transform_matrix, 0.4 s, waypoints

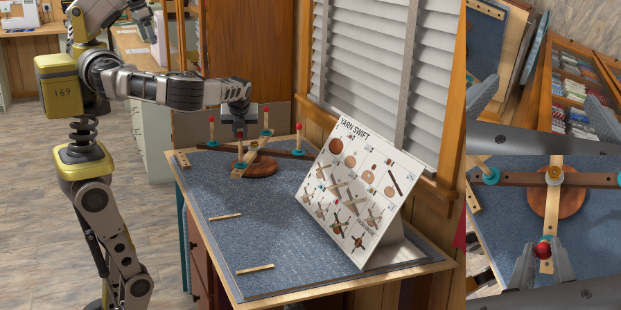R 438 -226 209, 24 46 -86, 89 -46 0, 20. L 324 340 437, 26 0 -97, 0 100 0, 110. Base. Camera -227 -1614 778, 38 84 -39, 90 -43 -2
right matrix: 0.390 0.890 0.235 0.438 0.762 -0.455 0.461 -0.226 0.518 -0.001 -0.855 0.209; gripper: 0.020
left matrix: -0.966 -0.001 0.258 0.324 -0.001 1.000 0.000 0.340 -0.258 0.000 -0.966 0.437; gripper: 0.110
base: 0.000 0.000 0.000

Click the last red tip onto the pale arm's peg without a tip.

right matrix: 0.390 0.890 0.236 0.442 0.761 -0.456 0.461 -0.218 0.518 0.000 -0.855 0.198; gripper: 0.000
left matrix: -0.966 -0.001 0.258 0.324 -0.001 1.000 0.000 0.340 -0.258 -0.001 -0.966 0.437
